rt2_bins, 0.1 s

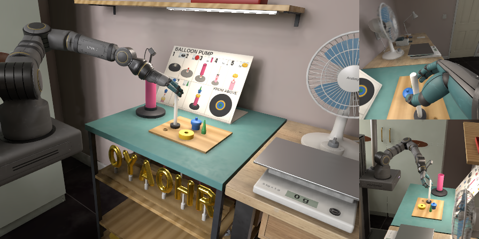R 484 -240 1035, 70 -29 -65, -38 -92 0, 40, tips 13 13 104, 18 65 105, 4 66 106. Base. Camera -267 -778 1300, 76 53 -38, 58 -81 5

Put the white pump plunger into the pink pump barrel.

0 128 128 128 128 128 128 154 128 129 128 128 127 128 128 127 128 128 128 128
